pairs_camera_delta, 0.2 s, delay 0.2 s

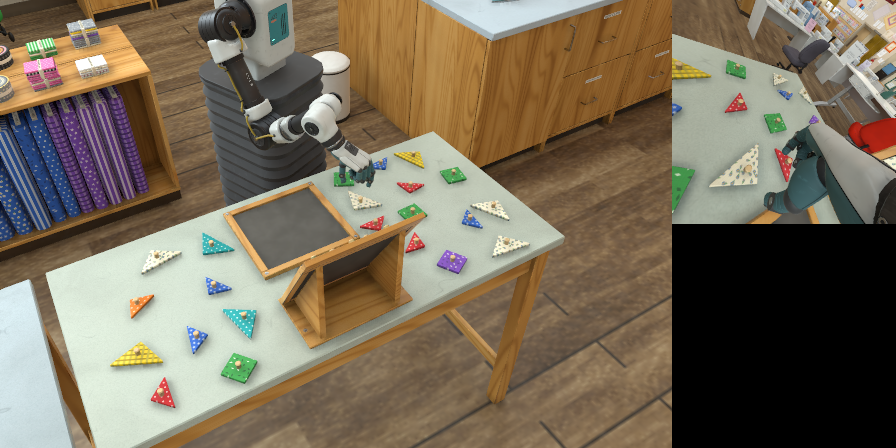R 61 -122 1716, 2 74 68, 96 17 -22, 41, tips 15 6 125, 15 80 126, 6 44 74, -10 40 66, -21 39 60. Base. Camera 1182, -2 -74 -68

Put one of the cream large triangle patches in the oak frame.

position x=+10 y=+11 z=+36 rotation rx=-0.3 ry=-10.5 rz=-9.6 grip=-17 thumb thumb_x=+0 thumb_y=+11 thumb_z=+0 index index_x=+0 index_y=-10 index_z=+0 middle middle_x=+0 middle_y=+0 middle_z=+0 ring ring_x=+0 ring_y=+0 ring_z=+0 little little_x=+0 little_y=+0 little_z=+0
